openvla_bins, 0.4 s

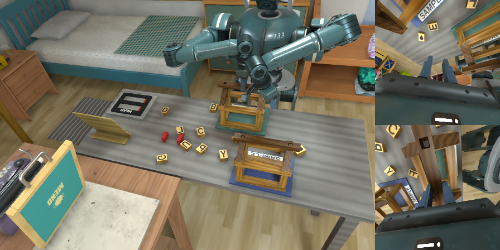R 253 -174 1233, 12 69 71, 33 -70 63, 24. L 327 -85 1076, 46 52 71, -35 -63 69, 25. Base. Camera 1001, -12 -70 -70

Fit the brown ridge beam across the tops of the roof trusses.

129 138 140 129 127 128 1 128 128 128 128 128 128 59 128 128 128
